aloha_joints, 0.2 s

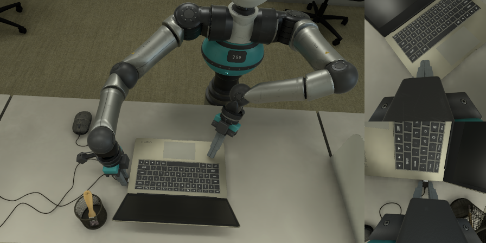R joints 65 47 -47 59 71 -100 -85, 489 -360 17, 1 14 -99, 100 -1 0, 14. L joints 102 17 -115 120 -126 57 -96, 385 -77 27, 44 -30 -84, -57 -82 0, 0. Torso joints 90. Camera 880 -196 880, -59 1 -81, -3 100 4
[1.782, 0.291, -2.009, 2.092, -2.203, 0.994, -1.682, 0.00, 1.126, 0.821, -0.820, 1.024, 1.234, -1.737, -1.491, 0.18, 0.090]

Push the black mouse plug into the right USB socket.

[1.766, 0.285, -2.020, 2.075, -2.206, 0.983, -1.686, 0.06, 1.120, 0.807, -0.818, 1.038, 1.245, -1.737, -1.474, 0.00, 0.089]
